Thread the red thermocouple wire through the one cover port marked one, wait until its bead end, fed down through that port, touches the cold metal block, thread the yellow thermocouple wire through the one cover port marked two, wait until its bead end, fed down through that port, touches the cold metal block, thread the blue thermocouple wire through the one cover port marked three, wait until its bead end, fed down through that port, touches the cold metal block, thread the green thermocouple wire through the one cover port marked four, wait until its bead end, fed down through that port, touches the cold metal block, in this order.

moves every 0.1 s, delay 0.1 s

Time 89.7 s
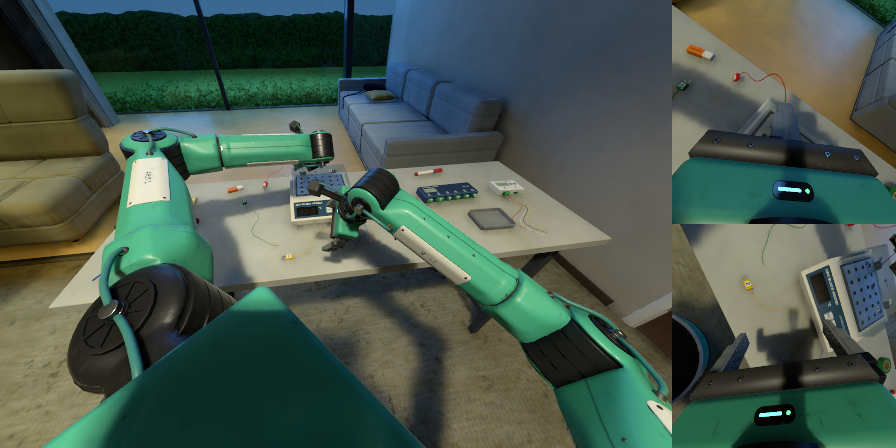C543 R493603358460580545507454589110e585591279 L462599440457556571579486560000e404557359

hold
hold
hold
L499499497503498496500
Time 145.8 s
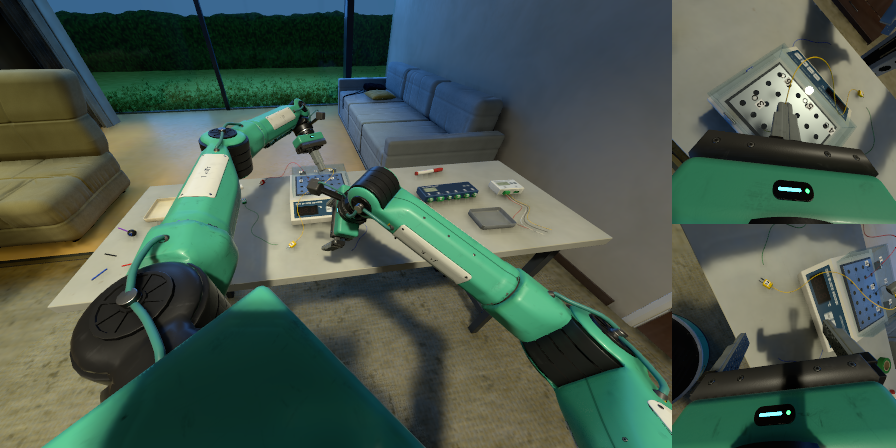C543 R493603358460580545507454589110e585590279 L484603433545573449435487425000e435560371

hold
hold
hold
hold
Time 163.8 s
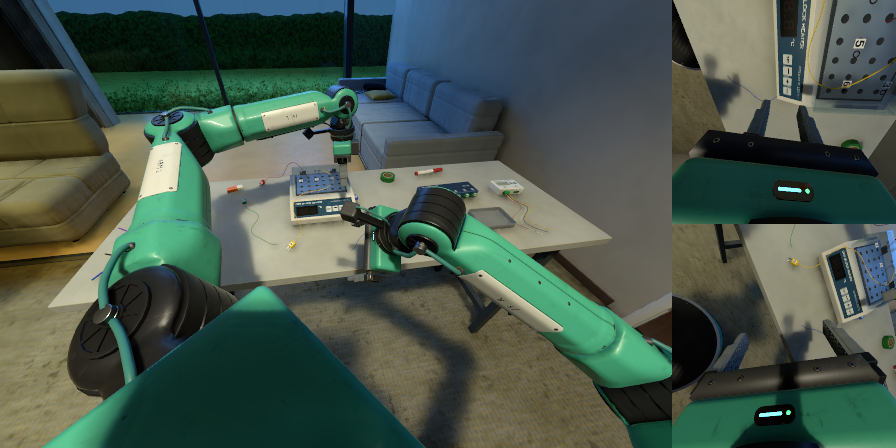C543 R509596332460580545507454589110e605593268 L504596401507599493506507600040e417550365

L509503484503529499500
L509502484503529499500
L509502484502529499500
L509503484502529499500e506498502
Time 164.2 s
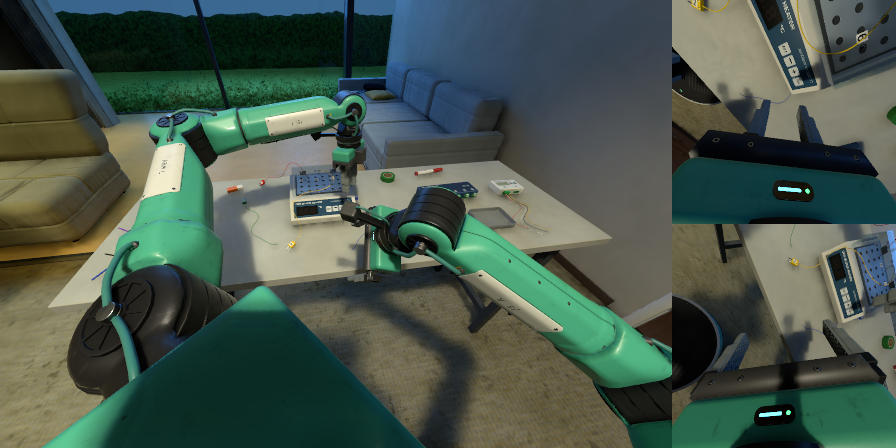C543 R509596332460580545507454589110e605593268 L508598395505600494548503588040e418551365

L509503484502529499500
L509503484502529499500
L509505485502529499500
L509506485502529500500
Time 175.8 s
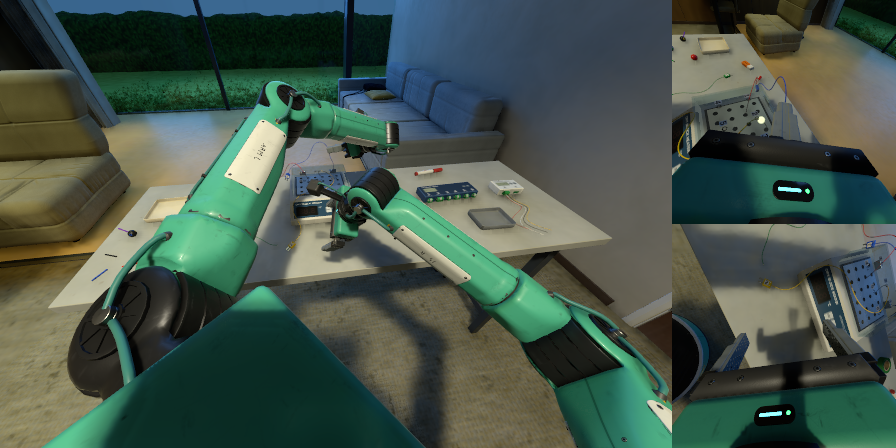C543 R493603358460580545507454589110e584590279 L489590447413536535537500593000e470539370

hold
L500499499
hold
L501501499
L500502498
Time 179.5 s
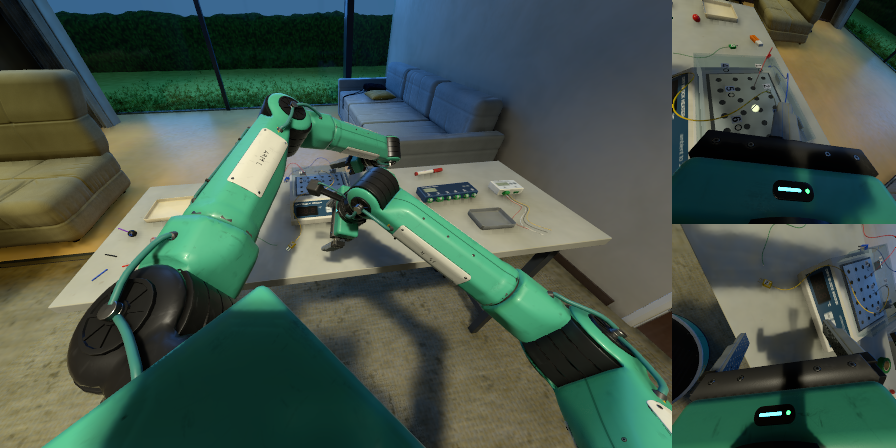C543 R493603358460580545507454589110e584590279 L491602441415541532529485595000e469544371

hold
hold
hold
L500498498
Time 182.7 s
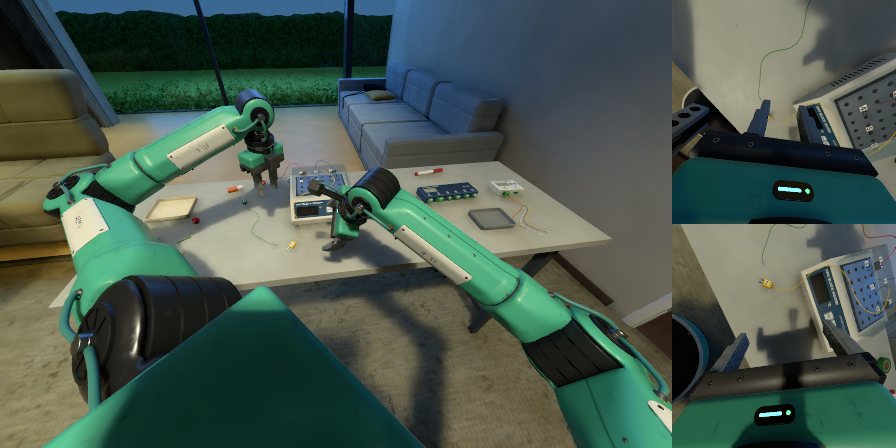C543 R494603358460580545507454589110e585591279 L447597385496600502551501586040e377572334

L482543482e480505467
L485542486
L489536490
L493529493
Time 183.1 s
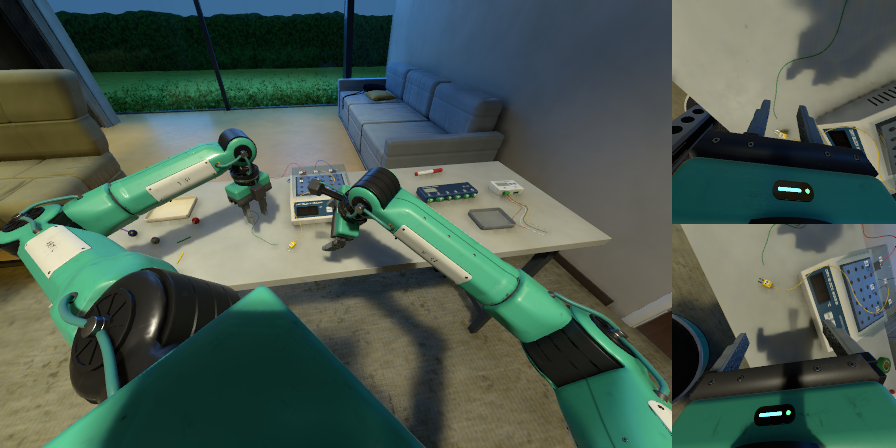C543 R494603358460580545507454589110e585591280 L438616377500600500553500585040e369577319

L496520495
L498511497
L500504498
hold
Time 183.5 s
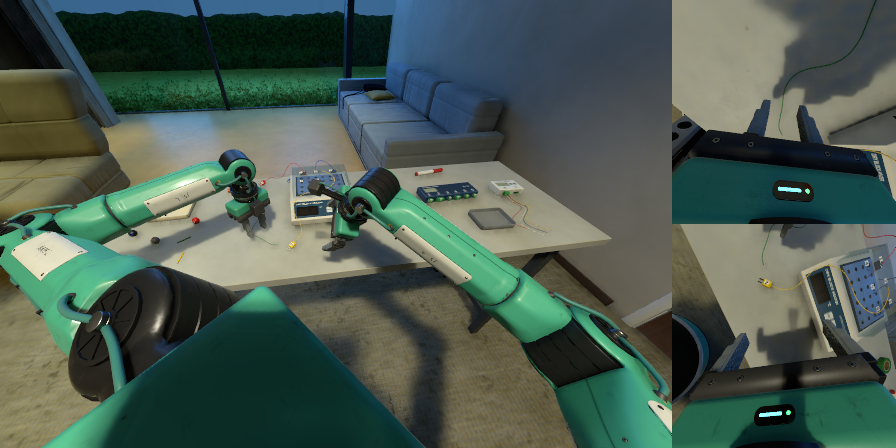C543 R494603358460580545507454589110e585591280 L436626375500600500553500585040e367577315

hold
hold
L500499499500499500475
L500501498500498500500
L500502497500497500500
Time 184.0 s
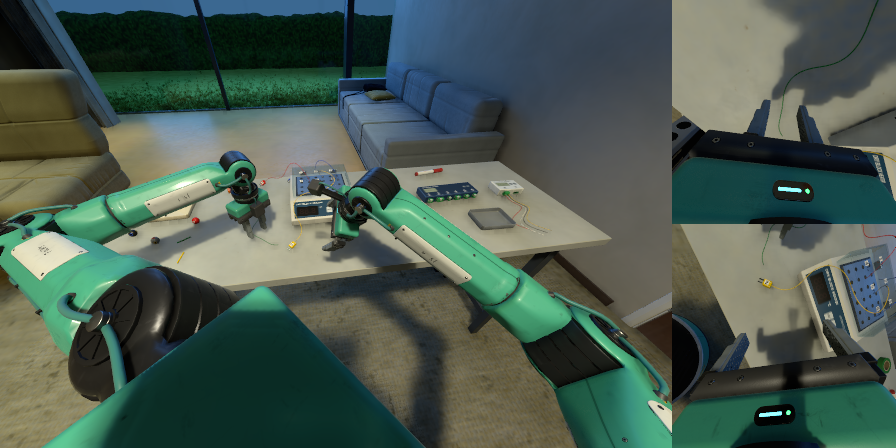C543 R494603358460580545507454589110e585591280 L436626375500600499552500585037e367577315

L500503497501497500500
L501503497501497500500e501504500
L501504497500496500500
L500504498500496500500
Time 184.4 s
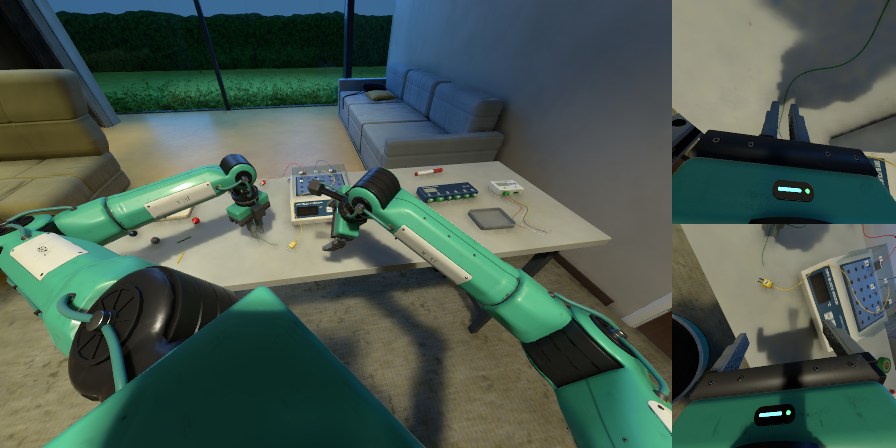C543 R494603358460580545507454589110e585590280 L437628374500600500548500588015e367578314

L500504498
L500503498500499500500
L500503498
L500504499
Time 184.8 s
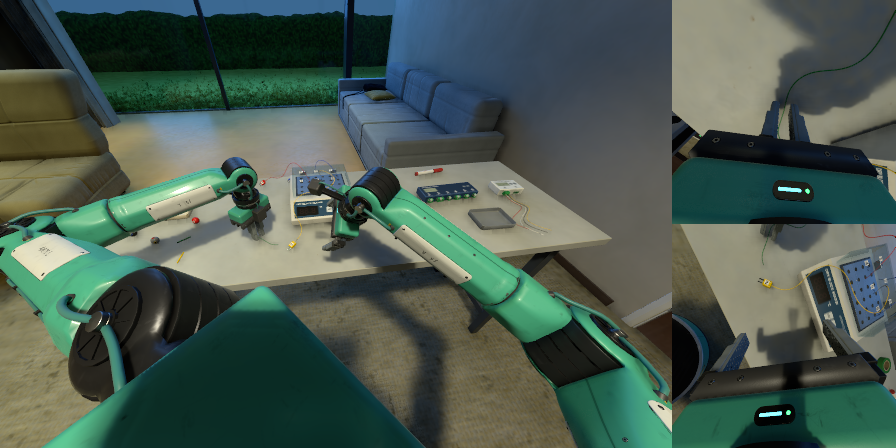C543 R494603358460580545507454589110e585590280 L437630374500600500545501589015e366578314

L500504499
L500504499
L500499499
hold
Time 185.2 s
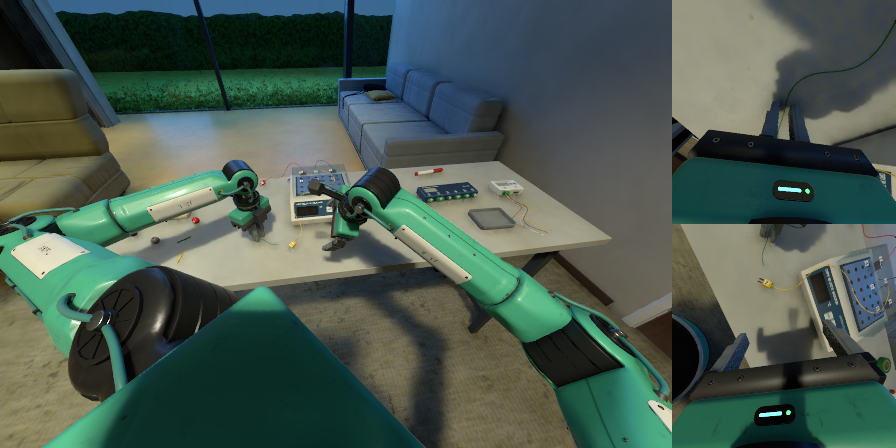C543 R494603358460580545507454589110e585590280 L437632374500600500545500589015e366578314

hold
hold
hold
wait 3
L500500499500500500485
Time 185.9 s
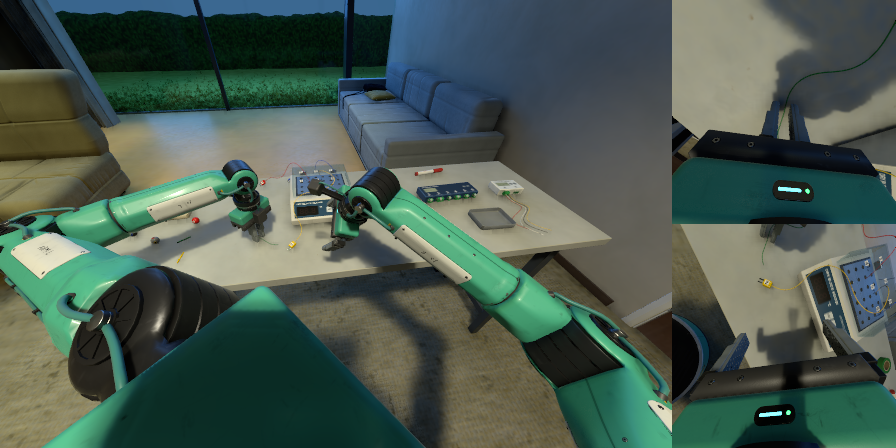C543 R494603358460580545507454589110e585590280 L437632374500600500545501589015e366578314

hold
hold
hold
L500499498
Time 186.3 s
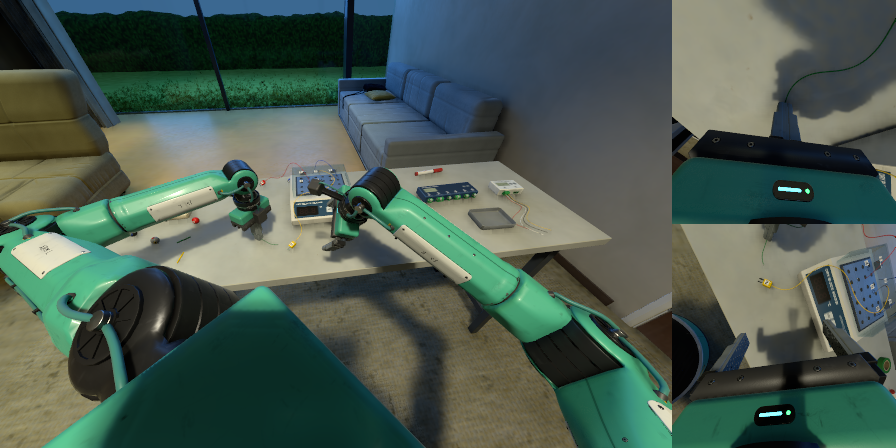C543 R494603358460580545507454589110e585590280 L437632374500600499545501589000e366578314

L500495498
L500489498
L500482499
L500479499
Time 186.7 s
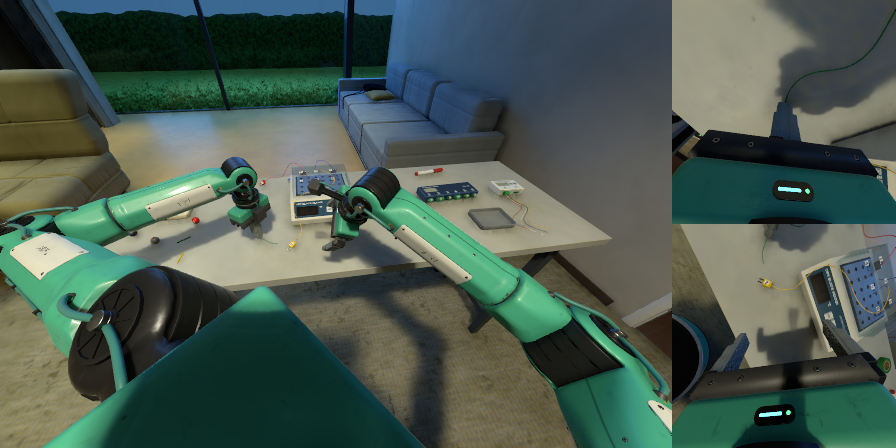C543 R494603358460580545507454589110e585590280 L437629374500600499545501589000e366578314

L501481499
L500486499
L500492499
hold
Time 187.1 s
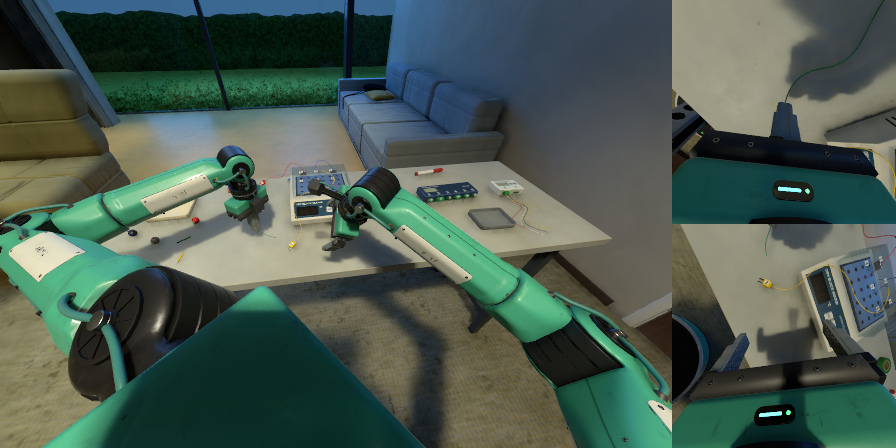C543 R494603358460580545507454589110e585590280 L436622374500600499545501589000e367577315

hold
hold
hold
L501494501e502504503
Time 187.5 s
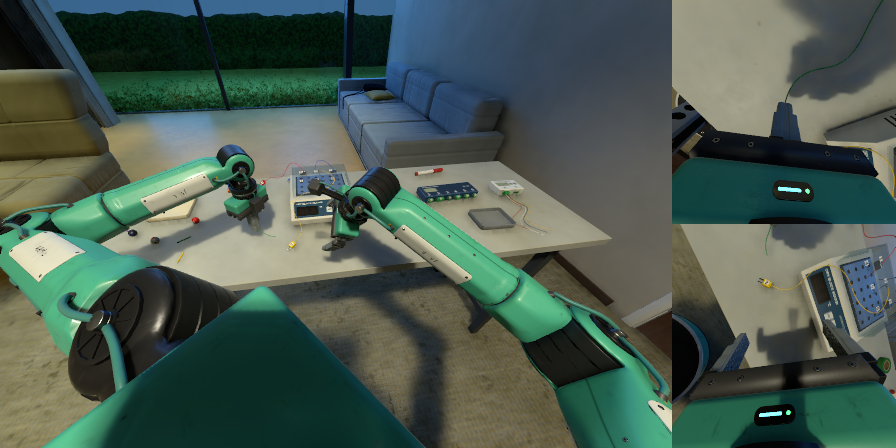C543 R494603358460580545507454589110e585590280 L437622374500600499545501589000e367577315

L502488503501500501500e504502507
L504480507503499504500
L506473510504499507500
L507465513506499510500
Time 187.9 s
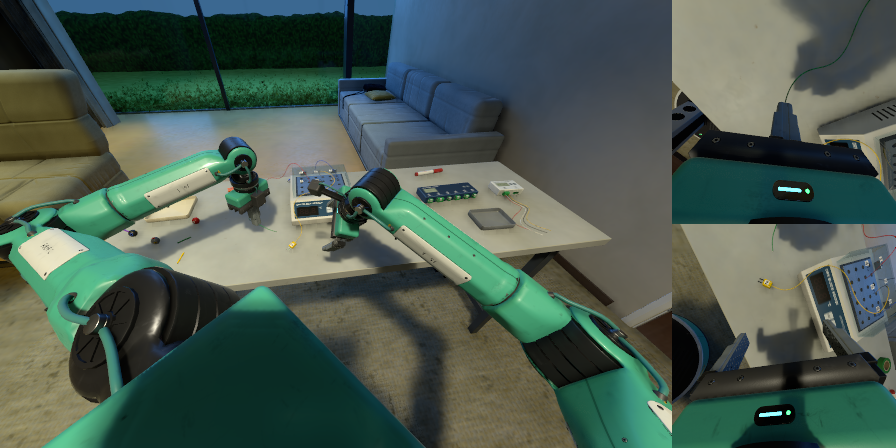C543 R494603358460580545507454589110e585591279 L438616377496600502544500590000e368577318

L508461515508499513500
L509460516509499515500
L508462515509498515500
L505474510506498511500
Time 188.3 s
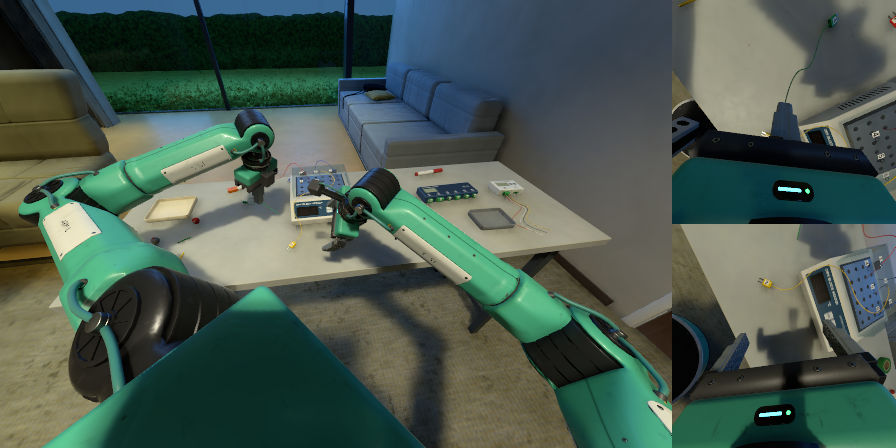C543 R494603358460580545507454589110e585591279 L441600384476596513543499590000e375569331

L502487505503499506500
Re499500501 L501493503502500503500e504491505
L502495502502500502500e503491504
Re500500500 L503496501501500502500e503490504
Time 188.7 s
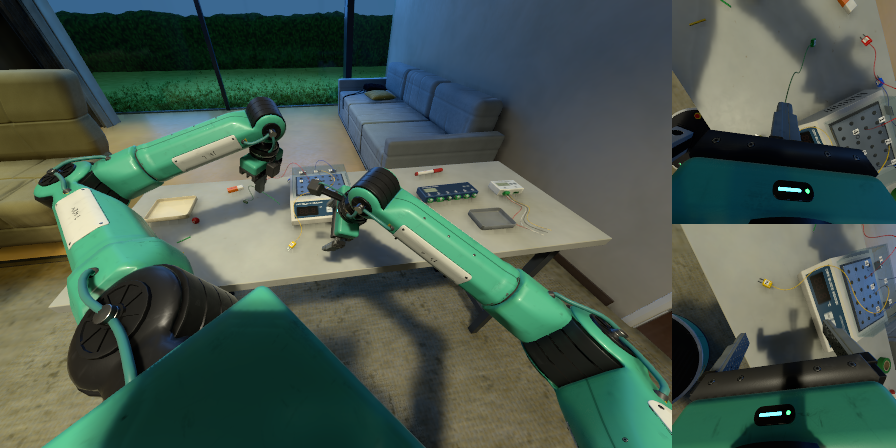C543 R494603358460580545507454589110e585590279 L442594387468593517542498591000e379564337

L502494502502500502500e504491503
Re499499501 L501495502502500502500e503491503
L501494502502500502500e504492503
Re499499501 L502495502501500502500e505492505
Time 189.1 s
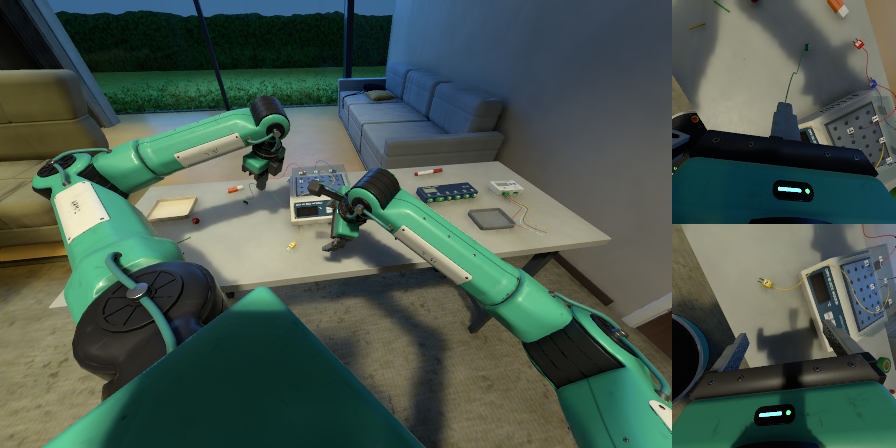C543 R494603358460580545507454589110e585590279 L442593388465592519542497591000e380561338

Re500499501 L502495502501500502500e504492504
Re497504501 L501496501501500502500e504493504
L500494502501499503500e504492503
L501494502502499502500e505492503
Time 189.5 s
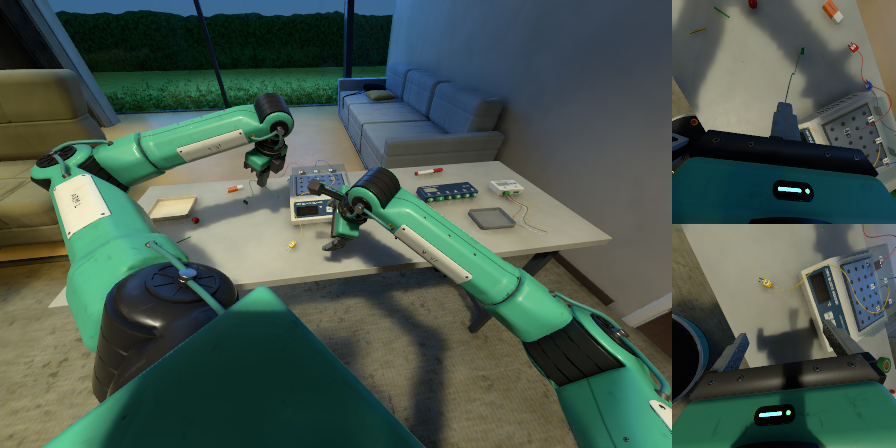C543 R494603358460580545507454589110e585590279 L443591390461590520542497591000e381557340

Re499499501 L503494502502500502500e504493504
L502495503502500503500e505493504
L501494505502500504500e506491505
L503494506502500503500e507491506
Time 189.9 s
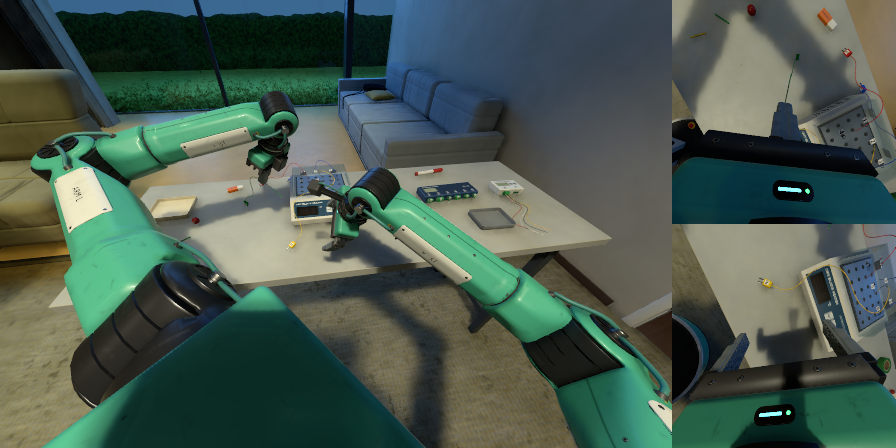C543 R494603358460580545507454589110e585590279 L444588392457587523542497591000e384552342

L503494506502499503500e508483505
L502494505503499503500
L504494505503500504500
L504494506502500504500
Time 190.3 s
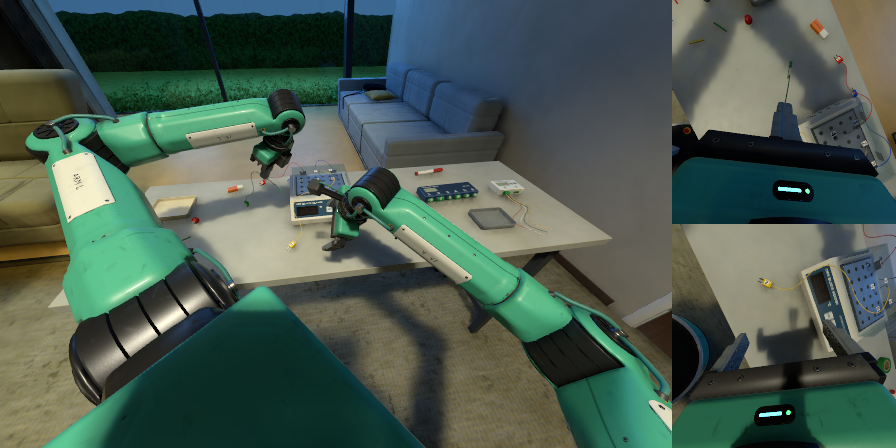C543 R494603358460580545507454589110e585590279 L446586395452584525541496591000e387543343

L504494506502500503500e512472502
L503495506503500503500e511475501
L506494515505500507500e527458505
L513493528508499512500e551439511
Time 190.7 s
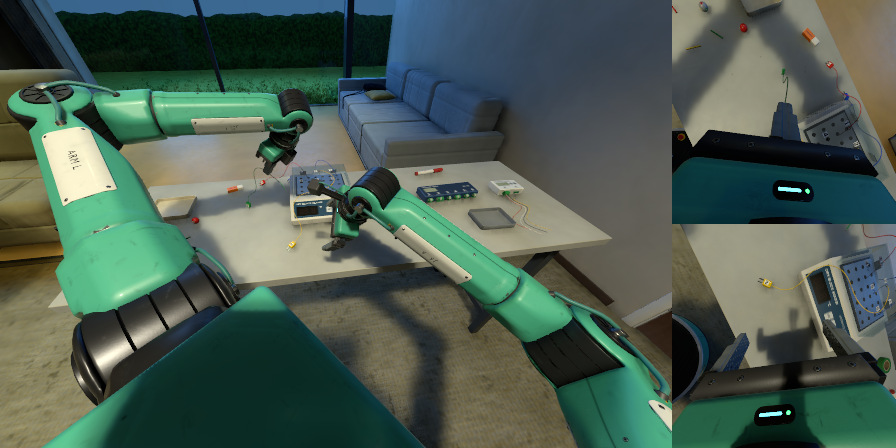C543 R494603358460580545507454589110e585590280 L448584400446579529541495591000e395528344

L518494534509499514500e566441514
L519498535509499514500e565463517
L515502532508500511500
L512506528506500507500
